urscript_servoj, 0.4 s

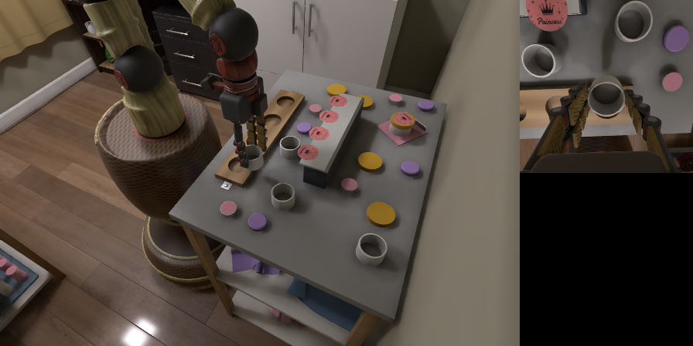R joints 34 -14 30 112 0 51 -12, 363 -229 83, 1 -1 -100, -37 -93 1, 52. Torso joints 32. Base. Camera 476 -729 601, -12 64 -76, 99 10 -7
servoj([0.6020, -0.2463, 0.5310, 1.9483, -0.0034, 0.8975, -0.2174])
rq_move(154)
set_torso([0.032])
set_base([0.000, 0.000, 0.0000])

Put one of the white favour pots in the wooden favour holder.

servoj([0.6093, -0.2788, 0.5383, 1.9868, -0.0040, 0.8839, -0.2163])
rq_move(161)
set_base([0.000, 0.000, 0.0001])
